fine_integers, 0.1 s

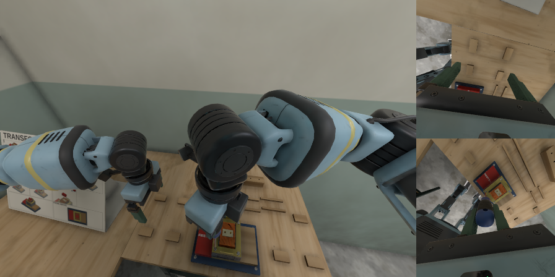R 317 -17 246, 0 -1 -100, 82 -57 0, 33. L 426 175 131, 0 1 -100, 99 -15 0, 106. Head 0 38. Camera 181 0 564, 79 0 -62, 0 -100 0
31660,-1730,24563,27796,14512,-109,3290,42566,17464,13115,-23851,-20426,-98,10629,-2,6647

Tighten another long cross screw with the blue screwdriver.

31673,-1734,24364,24497,19551,-69,1,42554,17459,13147,-23852,-20425,-102,10629,-6,6655
